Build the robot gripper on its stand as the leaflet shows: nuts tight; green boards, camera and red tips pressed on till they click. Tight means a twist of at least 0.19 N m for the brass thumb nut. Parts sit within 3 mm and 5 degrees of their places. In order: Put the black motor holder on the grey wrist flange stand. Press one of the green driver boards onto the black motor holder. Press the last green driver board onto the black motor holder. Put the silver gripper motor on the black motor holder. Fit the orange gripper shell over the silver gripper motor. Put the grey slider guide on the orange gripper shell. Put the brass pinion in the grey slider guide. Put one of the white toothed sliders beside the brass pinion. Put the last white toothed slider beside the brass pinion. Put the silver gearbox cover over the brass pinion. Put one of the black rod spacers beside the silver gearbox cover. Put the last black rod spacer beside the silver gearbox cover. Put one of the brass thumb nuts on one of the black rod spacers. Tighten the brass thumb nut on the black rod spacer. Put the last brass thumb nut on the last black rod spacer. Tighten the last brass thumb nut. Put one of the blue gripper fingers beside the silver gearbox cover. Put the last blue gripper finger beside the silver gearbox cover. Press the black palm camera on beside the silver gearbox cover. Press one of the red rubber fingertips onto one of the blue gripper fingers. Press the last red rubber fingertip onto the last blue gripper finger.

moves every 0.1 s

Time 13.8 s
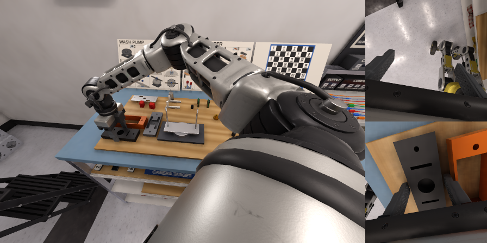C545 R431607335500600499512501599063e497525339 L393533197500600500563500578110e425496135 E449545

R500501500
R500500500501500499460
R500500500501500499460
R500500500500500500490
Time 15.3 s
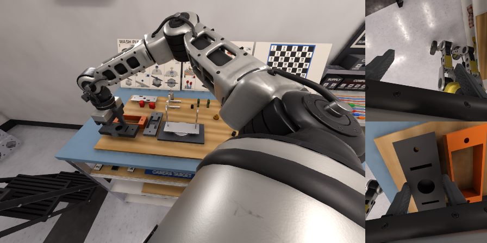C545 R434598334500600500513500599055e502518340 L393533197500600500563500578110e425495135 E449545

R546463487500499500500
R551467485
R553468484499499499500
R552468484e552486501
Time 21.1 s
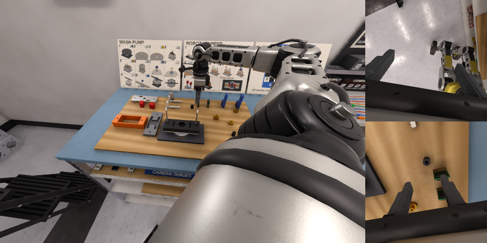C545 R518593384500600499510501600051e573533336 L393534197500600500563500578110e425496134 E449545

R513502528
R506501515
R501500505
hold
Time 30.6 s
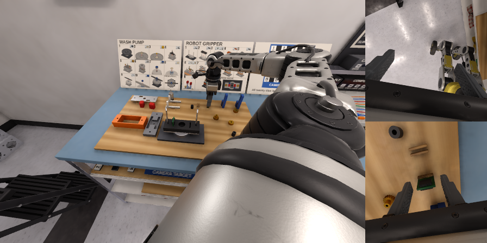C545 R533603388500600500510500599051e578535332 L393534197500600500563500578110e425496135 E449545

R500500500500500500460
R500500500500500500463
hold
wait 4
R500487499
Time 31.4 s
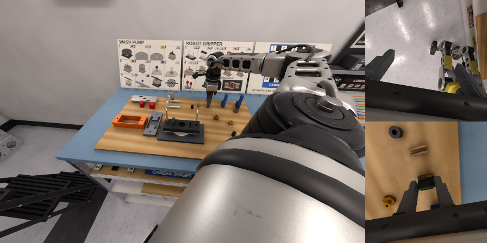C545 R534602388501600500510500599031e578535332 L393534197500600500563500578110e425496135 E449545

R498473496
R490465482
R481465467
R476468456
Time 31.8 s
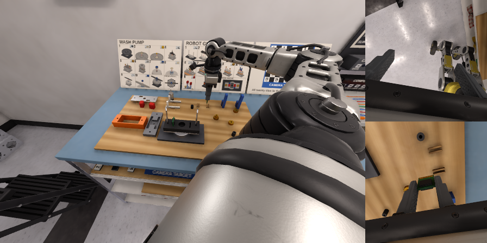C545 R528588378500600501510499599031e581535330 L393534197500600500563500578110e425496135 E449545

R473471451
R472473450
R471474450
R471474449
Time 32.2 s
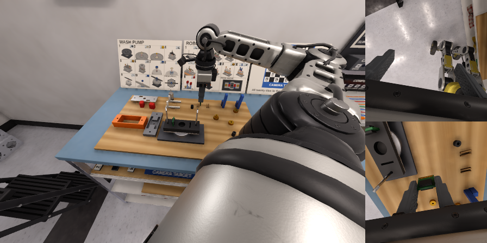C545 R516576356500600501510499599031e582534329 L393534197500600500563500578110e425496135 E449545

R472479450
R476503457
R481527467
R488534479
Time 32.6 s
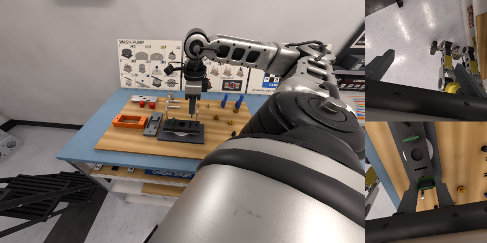C545 R507580339501600501510499599031e578533332 L393534197500600500563500578110e425496135 E449545

R494529489
R498517496
hold
hold
hold
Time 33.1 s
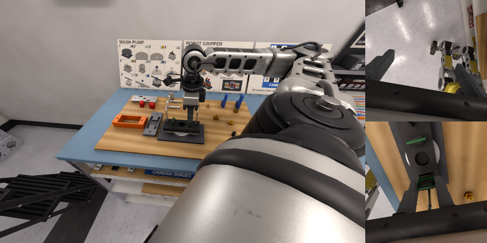C545 R506585338500600500510500599031e577533332 L393534197500600500563500578110e425496135 E449545

R500503500
R500507500
R500508500
R500508500
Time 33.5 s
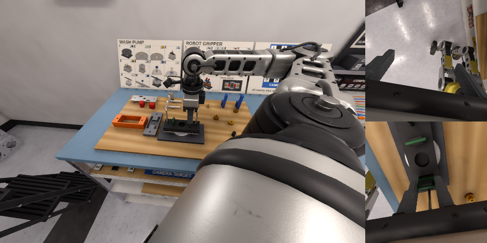C545 R506588338500600500510500599031e578533332 L393534197500600500563500578110e425496135 E449545

R500508499
R500506500
R500503500
hold
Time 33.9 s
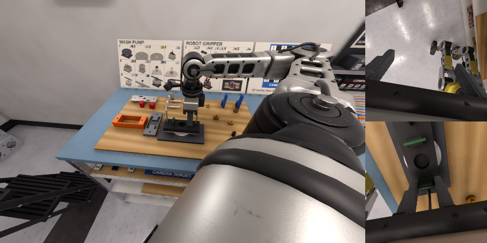C545 R506590338500600500510500599031e577534332 L393534197500600500563500578110e425496135 E449545

hold
R500506500
R500511500
R500508500
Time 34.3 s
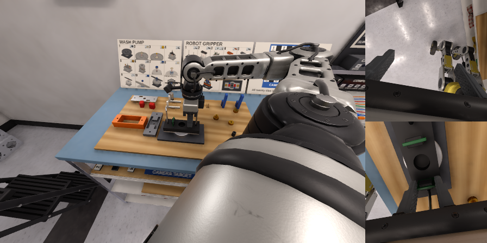C545 R506593337501600500510500599031e577534333 L393534197500600500563500578110e425496135 E449545

hold
hold
R500504500
R500507500
R500508500
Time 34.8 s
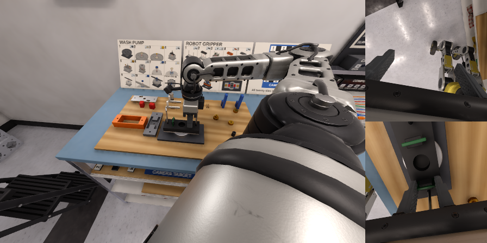C545 R506593338500600500510500599031e577534333 L393534197500600500563500578110e425496135 E449545

R500510500
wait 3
R500506500
R500502500
R500501500
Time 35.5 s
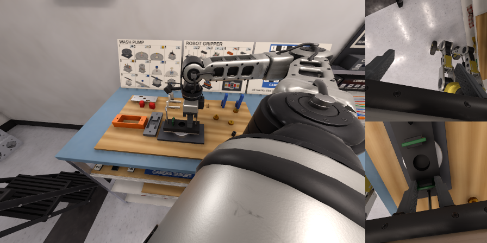C545 R506593338500600500510500599031e577534333 L393534197500600500563500578110e425496135 E449545

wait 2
R500499500
R500498500
R500497500
R500496500
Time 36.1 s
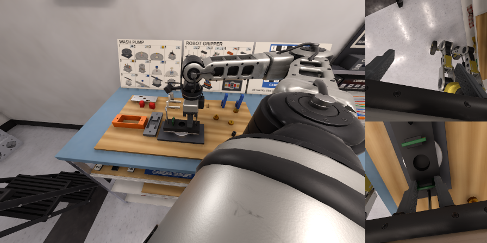C545 R506592338501600500510500599031e577534332 L393533197500600500563500578110e425495134 E449545

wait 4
R500499500
hold
hold
hold
R500503499
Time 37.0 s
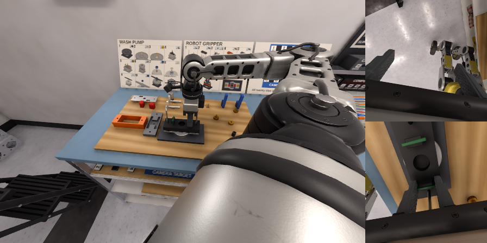C545 R506592338501600500510500599031e577534332 L393533197500600500563500578110e425496135 E449545

R501505499
R501504500
hold
hold
hold
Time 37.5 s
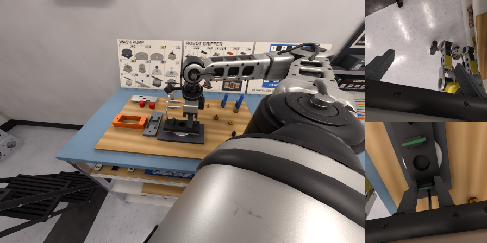C545 R506593338500600500510500599031e578534332 L393534197500600500563500578110e425496135 E449545

R500501500500499500510
hold
hold
hold
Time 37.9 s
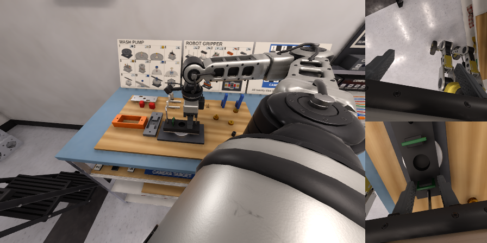C545 R506593338500600500510500600041e578534332 L393534197500600500563500578110e425496135 E449545

R500495500
R500486500
R496481511500506500507
R488483532500515500500
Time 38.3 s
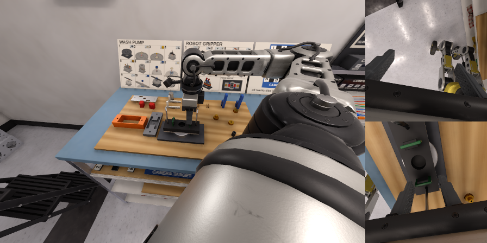C545 R505587341500600500516500599048e577533333 L393534197500600500563500578110e425496135 E449545

R482489549500521500500
R480496555500524500500
R480501557500526500500
R479502558500526500500
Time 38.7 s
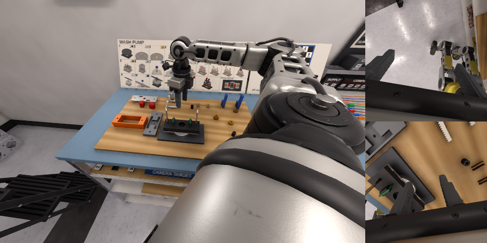C545 R496586365500600499551501586048e565533340 L393534197500600500563500578110e425496135 E449545

R479502558501526500500e462496516 Le500500500
R479503558501526500500e458495515
R480502556502524500500
R482502550501522500500
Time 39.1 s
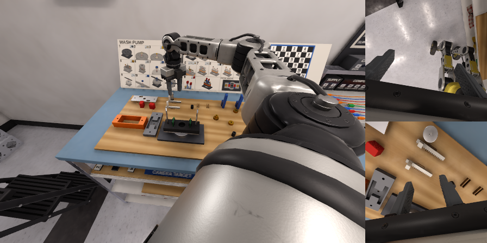C545 R487587389500600499579500562048e547532346 L393534197500600500563500578110e425496134 E449545

R483502546501520500500
R486502538502517500500
R490502529502513500500
R495501517501507500500
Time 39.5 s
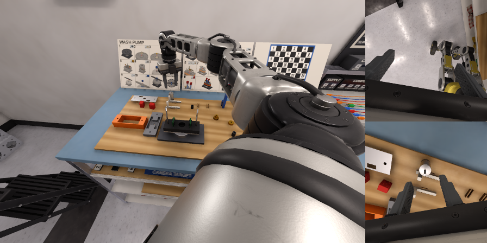C545 R482587404500600499591500542048e528532348 L393534197500600500563500578110e425496134 E449545

R498500507
hold
R500500501501500500500
R500501500
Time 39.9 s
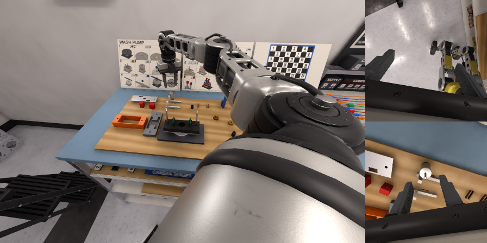C545 R481587405500600500591500541048e525532348 L393534197500600500563500578110e425496134 E449545

R500508499
R499516499
R499521500
R499523500
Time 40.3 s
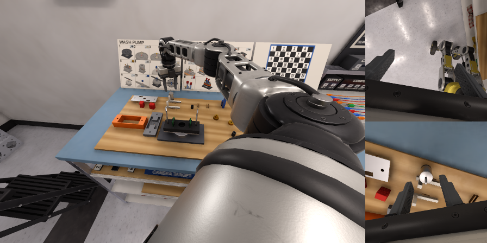C545 R481594405500600500591500541048e525535348 L393534197500600500563500578110e425496134 E449545

R500523500
R500522500
R500516500
R500509500
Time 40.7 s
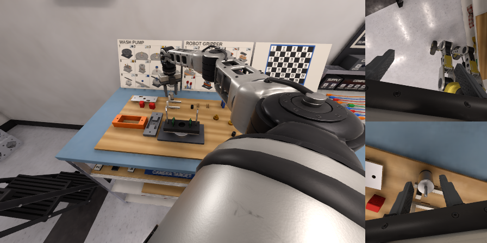C545 R481603405500600500591500541048e524539348 L393534197500600500563500578110e425496134 E449545

R500504500
hold
hold
R500499500500500500460
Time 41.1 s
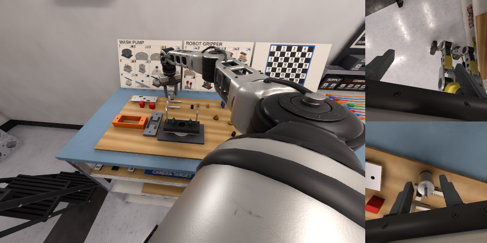C545 R481603405500600500591500541048e524539348 L393534197500600500563500578110e425496134 E449545

R500499500500500500460
R500500500500500500460
R500500500500500500490
R500500500500500500490
R500500500500500500490
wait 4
R500487500
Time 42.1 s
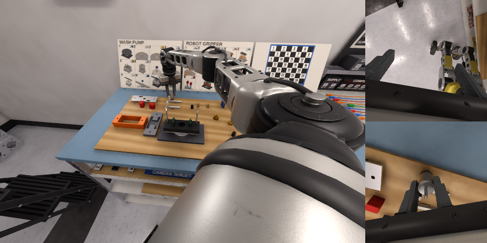C545 R481603405500600500591500541027e524539348 L393534197500600500563500578110e425496134 E449545

R500473498
R502464490500496500500
R505463479500490500500
R509473466500484500500
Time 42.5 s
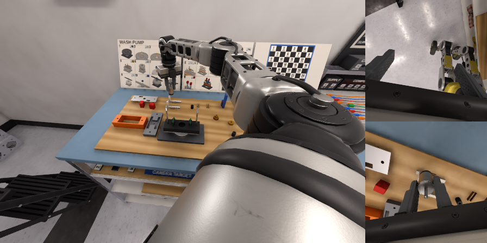C545 R482589400500600500588500548027e532533348 L393534197500600500563500578110e425496134 E449545

R512485456500480500500
R513491450499478500500
R513491447499476500500
R513491446499476499500
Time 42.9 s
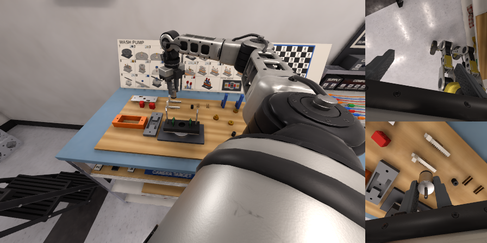C545 R487584379500600501568499573027e551532345 L393534197500600500563500578110e425496134 E449545

R513491446499476499500
R513491446499475500500
R513492446499475500500
R513496446499476500500
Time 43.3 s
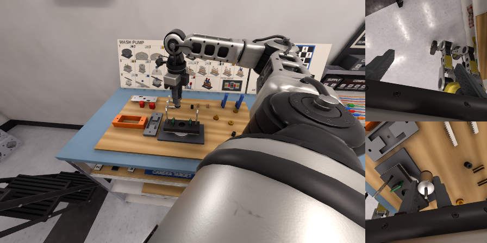C545 R493580356500600501537499593027e564532341 L393534197500600500563500578110e425496135 E449545

R512502448499477500500
R509510461499482500500
R505517477499489499500
R502514489
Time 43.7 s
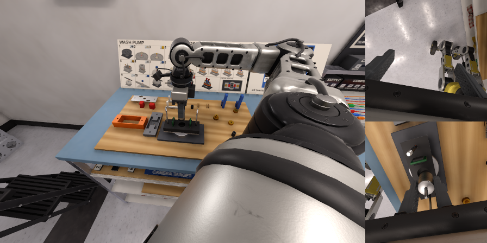C545 R497584339500600501511499599027e569533338 L393534197500600500563500578110e425496135 E449545

R501506496499499500500
hold
hold
R500503500
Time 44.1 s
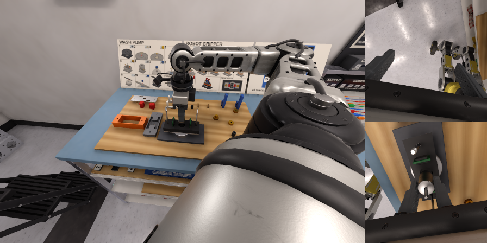C545 R498585338500600500511500599027e570533338 L393534197500600500563500578110e425496134 E449545

R500506500
R500508500
R500508500
R500507500
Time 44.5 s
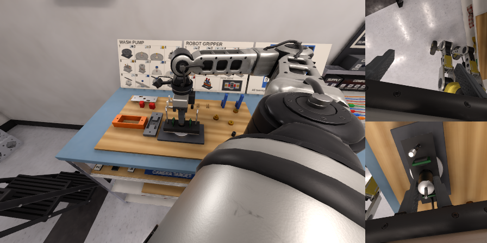C545 R498589338500600500511500599027e570534338 L393534197500600500563500578110e425496134 E449545

R500506500
hold
hold
hold
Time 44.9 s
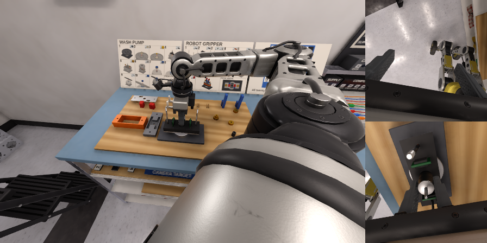C545 R498590338500600500511500599027e570534338 L393534197500600500563500578110e425496134 E449545

R500505500
R500510500
R500507500
hold
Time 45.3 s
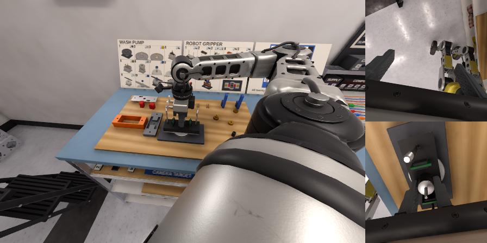C545 R498593338500600500511500599027e570534338 L393534197500600500563500578110e425496134 E449545

hold
R500500500
R500500500500499500510
hold
R500500500500500500500
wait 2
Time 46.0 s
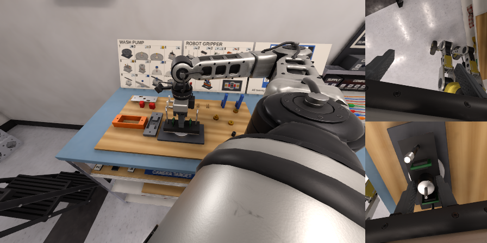C545 R498593338500600500510500599037e570534338 L393534197500600500563500578110e425496134 E449545

hold
R500498500 L500498500
R500492500e500490500 L500491500e500492500
R500483500e500481500 L500483500e500483500
R500477500e500477500 L500477500e500478500
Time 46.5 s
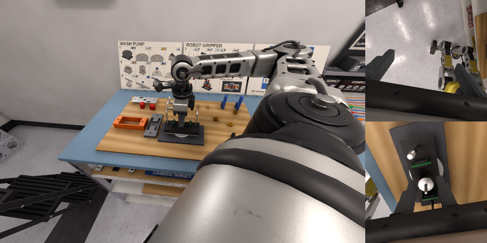C545 R497592338500600500510500599037e570534338 L393533197500600500563500578110e425495135 E449545

R500476500e500478500 L500476500e501477501
R500477500e500480500 L500477500e501478501
R500482500e500481500 L500481500e500481500
R501489500e500483500 L500489500e499486498
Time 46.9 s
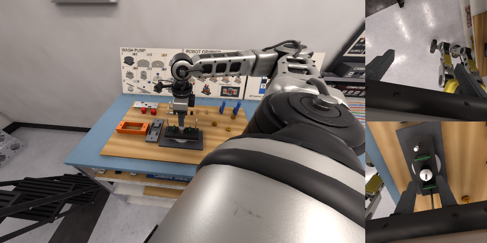C545 R498592338500600500510500599037e570533338 L393532197500600500563500578110e425495135 E449545

R500496500
hold
L500500500
hold
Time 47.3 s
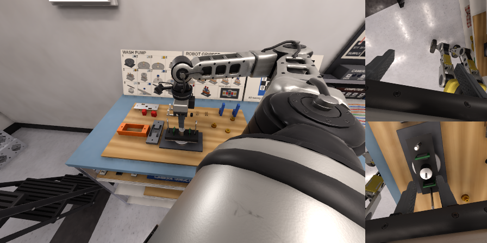C545 R498593338500600500510500599037e570533338 L393534197500600500563500578110e425496134 E449545

hold
R489493503
R477485506500500500539
R464482508
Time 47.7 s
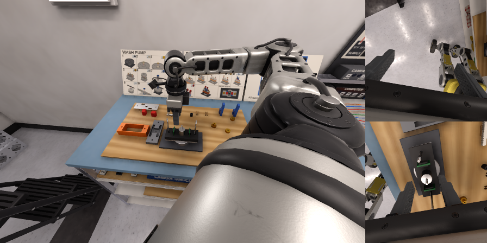C545 R491589340500600500510500599061e565533340 L393534197500600500563500578110e425496135 E449545

R456484510
R452497511
R451513511
R453524511
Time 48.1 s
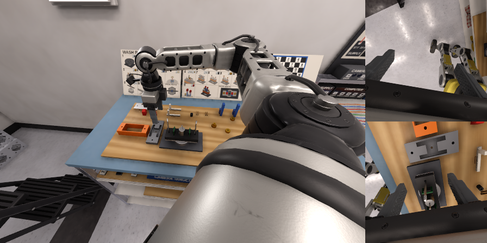C545 R470590345500600500510500599076e544532347 L393534197500600500563500578110e425496135 E449545

R454528512
R455530511
R455530511
R455530511
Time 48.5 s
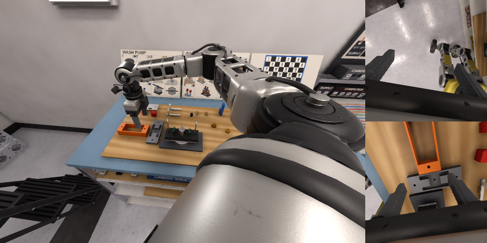C545 R450602349500600499510501599076e524537348 L393534197500600500563500578110e425496135 E449545

R457528511
R466523509
R476516506
R488508504
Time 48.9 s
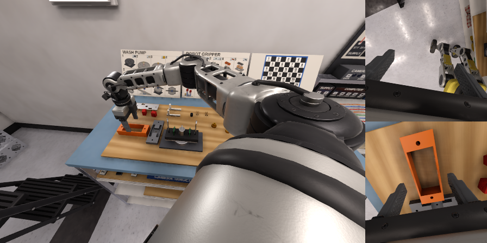C545 R436611352500600499510500599076e507542343 L393534197500600500563500578110e425496135 E449545

hold
hold
hold
R500509500
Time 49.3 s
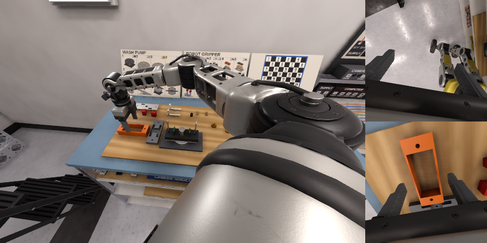C545 R436611353500600500510500599076e506543343 L393534197500600500563500578110e425496135 E449545

R499518499
R500520499
R500518500
R500513500e498503498
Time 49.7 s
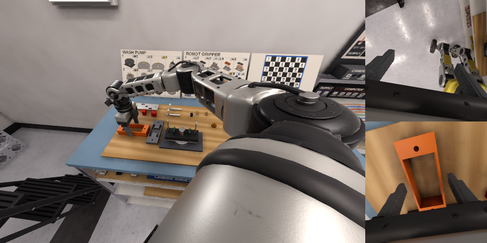C545 R436620352500600500510500599076e505546342 L393534197500600500563500578110e425496135 E449545

R500508500e499501499
Re500499500
hold
hold
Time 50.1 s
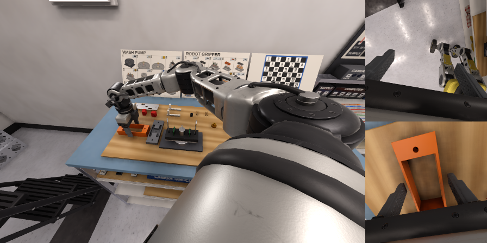C545 R436621353500600500510500599076e505546342 L393534197500600500563500578110e425496134 E449545

R500500500500501500460
R500500500500500500460
R500500500500500500460
R500500500500500500490
R500500500500500500490
R500500500500500500490
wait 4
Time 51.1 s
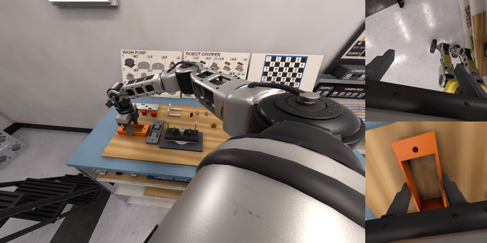C545 R436621353500600500510500599055e505546342 L393534197500600500563500578110e425496135 E449545

R500491500
R503481500
R518471502
R536465505
